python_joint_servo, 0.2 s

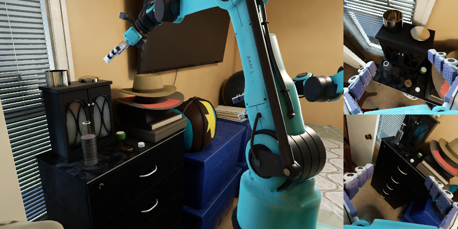R joints -38 46 123 66 78 80, 432 423 256, -39 83 -40, 83 50 24, 116. L joints 63 24 91 -43 56 -107, 233 880 449, -24 75 -61, 88 44 20, 116. Torso joints 432. Camera -428 120 498, 78 55 -29, 57 -82 0
right.servo_j([-0.658, 0.808, 2.145, 1.154, 1.369, 1.394])
right.gripper.move(0.116)
left.servo_j([1.094, 0.416, 1.595, -0.742, 0.978, -1.863])
left.gripper.move(0.116)
torso.move(0.432)

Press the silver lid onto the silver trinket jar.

right.servo_j([-0.713, 0.984, 2.291, 1.323, 1.205, 1.491])
left.servo_j([1.121, 0.515, 1.682, -0.827, 0.809, -1.979])
